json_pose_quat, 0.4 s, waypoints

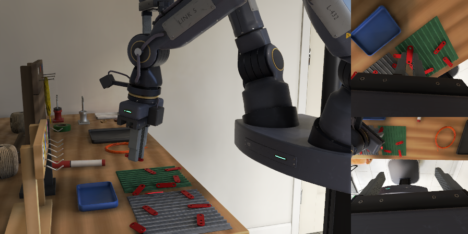R 429 -119 320, 0 0 -100, 0 -100 0, 110. L 521 9 77, 10 -15 -98, -73 -68 3, 13. Camera 748 782 303, -38 -91 -18, -92 38 0
{"right": {"position": [0.429, -0.119, 0.320], "rotation": [0.000, -1.000, 0.000, 0.001], "gripper": 0.110}, "left": {"position": [0.521, 0.009, 0.077], "rotation": [0.048, 0.914, -0.397, 0.073], "gripper": 0.013}}

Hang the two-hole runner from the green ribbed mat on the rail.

{"left": {"position": [0.559, 0.066, 0.116], "rotation": [0.114, 0.910, -0.301, 0.261], "gripper": 0.011}}
